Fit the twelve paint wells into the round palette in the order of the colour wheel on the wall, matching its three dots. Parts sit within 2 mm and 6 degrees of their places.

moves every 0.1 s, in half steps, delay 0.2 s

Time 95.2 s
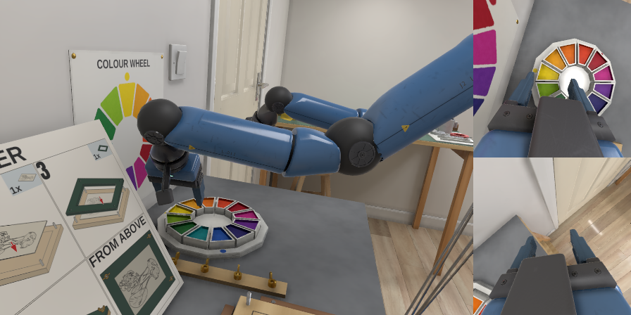C518 R508579503461582541572500569070e611539477 L477578416507583556599500486070e552535384

L505452448503472500500
L502460458502478501500
L500472470500484500500
L501484483500490500500
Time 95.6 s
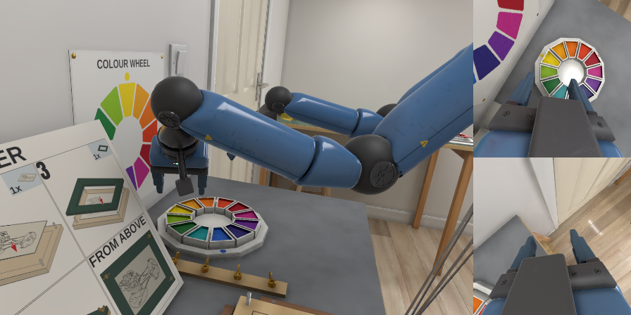C518 R509579503461582541572500569070e611539477 L478567404494582557600500509070e558541379

hold
L501502498
hold
hold
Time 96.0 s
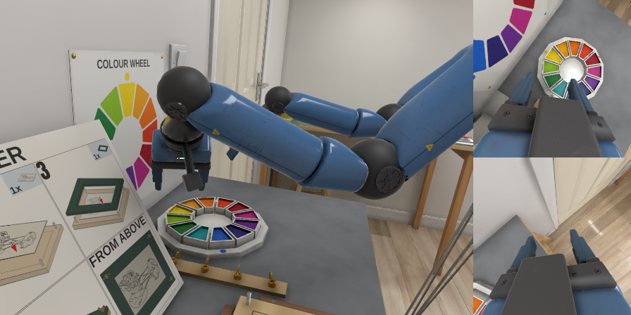C518 R509579503461582541572500569070e611539477 L478565401490582556599501516070e559542377

hold
hold
hold
hold
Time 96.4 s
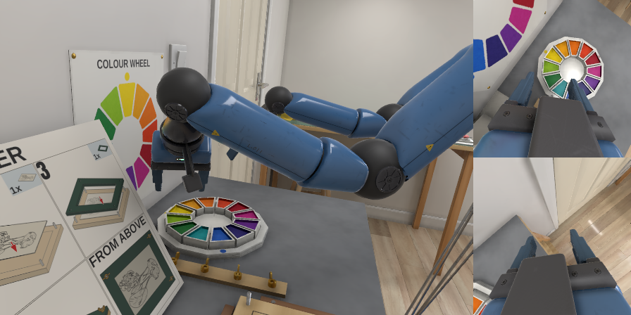C518 R508579503461582541572500569070e611539477 L478565401491582556599501515070e559542377

hold
hold
hold
hold
